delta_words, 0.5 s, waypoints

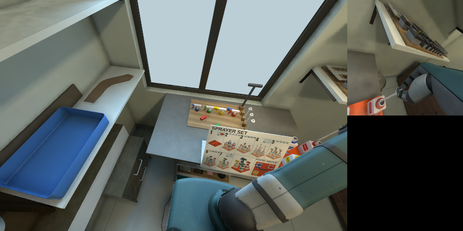R 848 527 347, 0 100 0, 90 0 44, 0, tips 15 35 124, 16 56 126, 6 45 63. Base. Camera 855, 0 79 61, 100 0 0

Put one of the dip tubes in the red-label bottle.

R right 15 down 5 near 10 cw 1t501510497i502488495m500500500
